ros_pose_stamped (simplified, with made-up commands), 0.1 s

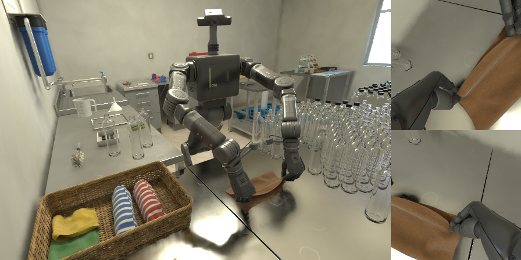R 582 -194 43, -39 30 -87, 92 3 -39, 0, tips 15 44 125, 22 52 126, 2 48 126, -12 47 121, -28 49 110. L 567 29 41, -39 7 -92, -91 16 39, 0, tips 16 -45 124, 22 -53 126, 7 -49 127, -13 -47 121, -28 -49 110. Base. Camera 1111 -640 604, -84 38 -38, 43 90 -4
right_pose: {position: {x: 0.5818, y: -0.1945, z: 0.0431}, orientation: {x: -0.694, y: -0.675, z: 0.036, w: 0.249}}
right_gripper: {position: 0.0000}
right_thumb: {thumb_x: 0.0145, thumb_y: 0.0443, thumb_z: 0.1251}
right_index: {index_x: 0.0220, index_y: 0.0524, index_z: 0.1263}
right_middle: {middle_x: 0.0020, middle_y: 0.0476, middle_z: 0.1257}
right_ring: {ring_x: -0.0124, ring_y: 0.0469, ring_z: 0.1214}
right_little: {little_x: -0.0277, little_y: 0.0492, little_z: 0.1096}
left_pose: {position: {x: 0.5673, y: 0.0286, z: 0.0407}, orientation: {x: 0.630, y: -0.750, z: -0.152, w: 0.129}}
left_gripper: {position: 0.0000}
left_thumb: {thumb_x: 0.0163, thumb_y: -0.0452, thumb_z: 0.1239}
left_index: {index_x: 0.0220, index_y: -0.0530, index_z: 0.1265}
left_middle: {middle_x: 0.0073, middle_y: -0.0488, middle_z: 0.1266}
left_ring: {ring_x: -0.0129, ring_y: -0.0468, ring_z: 0.1212}
left_little: {little_x: -0.0278, little_y: -0.0493, little_z: 0.1096}
base: {forward: 0.0000, left: 0.0000, turn_left: 0.000}

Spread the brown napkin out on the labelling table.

right_pose: {position: {x: 0.5898, y: -0.1951, z: 0.0424}, orientation: {x: -0.694, y: -0.677, z: 0.029, w: 0.243}}
right_gripper: {position: 0.0002}
right_thumb: {thumb_x: 0.0193, thumb_y: 0.0779, thumb_z: 0.1089}
right_index: {index_x: 0.0187, index_y: 0.0301, index_z: 0.1159}
right_middle: {middle_x: 0.0047, middle_y: 0.0386, middle_z: 0.1208}
right_ring: {ring_x: -0.0124, ring_y: 0.0467, ring_z: 0.1214}
right_little: {little_x: -0.0277, little_y: 0.0497, little_z: 0.1096}
left_pose: {position: {x: 0.5703, y: 0.0279, z: 0.0392}, orientation: {x: 0.631, y: -0.752, z: -0.146, w: 0.123}}
left_thumb: {thumb_x: 0.0187, thumb_y: -0.0737, thumb_z: 0.1090}
left_index: {index_x: 0.0193, index_y: -0.0312, index_z: 0.1167}
left_middle: {middle_x: 0.0047, middle_y: -0.0393, middle_z: 0.1206}
left_ring: {ring_x: -0.0129, ring_y: -0.0471, ring_z: 0.1216}
left_little: {little_x: -0.0277, little_y: -0.0493, little_z: 0.1096}
base: {forward: -0.0001, left: 0.0000, turn_left: 0.000}
